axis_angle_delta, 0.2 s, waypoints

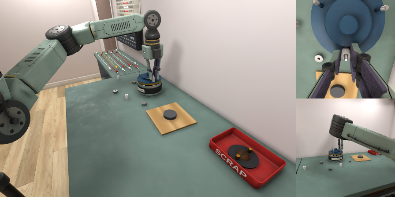R 794 -5 116, 0 0 -100, 95 -30 0, 17. Base. Camera 319 -465 403, 58 61 -54, 71 -70 -4

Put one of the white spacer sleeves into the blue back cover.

position: 0.0 0.0 0.0; rotation: -0.54 0.79 0.30 0.1; gripper: 2.6
base: 0.0 0.0 0.0
